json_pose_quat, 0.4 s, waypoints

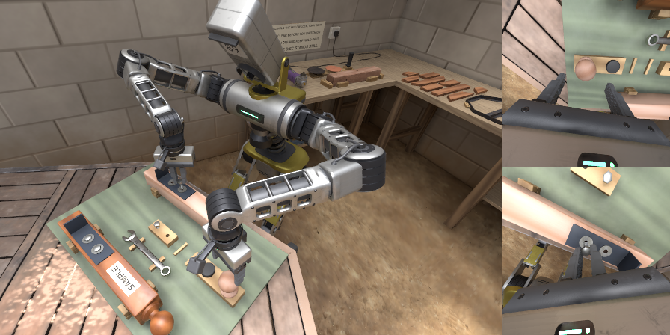R 379 -71 143, 0 0 -100, 65 -76 0, 16. L 503 254 155, 0 0 -100, -17 -99 0, 74. Base. Camera 711 467 726, -60 -45 -66, -62 78 3
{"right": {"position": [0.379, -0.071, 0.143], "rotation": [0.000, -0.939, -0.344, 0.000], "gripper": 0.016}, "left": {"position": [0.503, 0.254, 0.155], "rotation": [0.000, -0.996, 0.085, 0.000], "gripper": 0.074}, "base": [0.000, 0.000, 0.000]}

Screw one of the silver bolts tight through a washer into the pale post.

{"right": {"position": [0.379, -0.071, 0.133], "gripper": 0.000}}
